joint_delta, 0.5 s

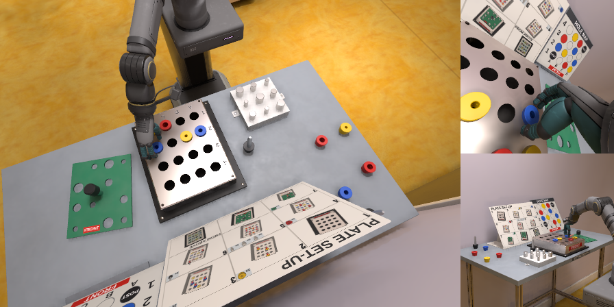R joints 21 42 -11 68 8 34 0, 599 -285 70, 0 0 -100, 84 -54 0, 44, tips 12 11 105, 18 67 106, 4 67 105. Torso joints 493. Base. Camera 926 -187 660, -35 13 -93, 39 92 -1

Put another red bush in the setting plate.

R459342538670491483448502t500500500i500501500m500501500
